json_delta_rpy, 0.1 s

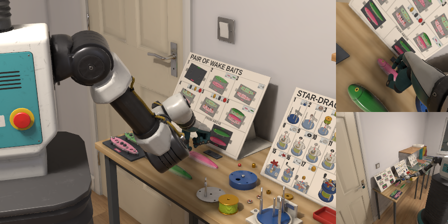R 445 -538 38, 0 0 -100, 63 -78 0, 8, tips 18 31 106, 18 64 108, 7 43 74, -10 40 66, -22 39 60. Base. Camera -1116 -117 837, 91 -19 -38, -22 -98 -2

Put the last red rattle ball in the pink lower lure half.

{"arm": {"position": {"x": -11.7, "y": -19.4, "z": 0.1}, "rotation": {"roll": 0.2, "pitch": -0.1, "yaw": -1.5}}}
